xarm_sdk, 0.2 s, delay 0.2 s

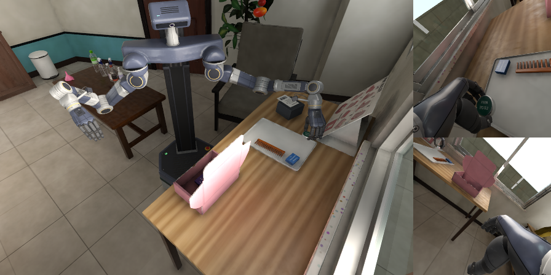R 351 -419 933, 13 11 -99, 76 63 17, 84, tips 15 -3 124, 21 96 126, 4 96 125, -12 98 122, -27 97 106. L 459 640 851, 0 0 -100, -100 10 0, 42, tips 15 -18 124, 22 -76 125, 4 -74 125, -13 -69 121, -28 -90 109. Base. Camera 1174 13 1621, -71 9 -70, 15 99 -2
right.set_servo_cartesian([350.7, -418.9, 933.0, 170.1, -0.2, 130.0])
right.set_gripper_position(746)
right.move_thumb(15.4, -2.9, 124.4)
right.move_index(20.5, 96.3, 125.9)
right.move_middle(4.1, 96.4, 125.4)
right.move_ring(-12.4, 97.5, 121.7)
right.move_little(-27.2, 96.5, 106.3)
left.set_servo_cartesian([459.3, 640.0, 850.9, 179.9, 0.2, -95.7])
left.set_gripper_position(372)
left.move_thumb(15.1, -18.5, 124.2)
left.move_index(21.6, -76.4, 125.2)
left.move_middle(4.2, -74.5, 125.3)
left.move_ring(-12.6, -68.9, 121.1)
left.move_little(-27.7, -90.1, 108.9)
base.move(0.0, 0.0, 0.0)

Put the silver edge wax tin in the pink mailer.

right.set_servo_cartesian([350.8, -419.2, 932.9, 170.0, -0.3, 130.0])
right.set_gripper_position(742)
right.move_thumb(14.9, -2.4, 124.5)
right.move_middle(3.7, 96.2, 125.0)
right.move_ring(-12.4, 97.5, 121.9)
right.move_little(-27.5, 97.9, 105.7)
left.set_servo_cartesian([462.3, 555.4, 880.2, 179.7, -0.1, -93.3])
left.set_gripper_position(241)
left.move_thumb(16.2, -36.0, 120.4)
left.move_index(20.3, -65.3, 123.3)
left.move_middle(4.6, -67.6, 123.5)
left.move_ring(-12.6, -68.8, 121.2)
left.move_little(-27.6, -90.3, 109.0)
base.move(0.0, -0.1, 0.0)
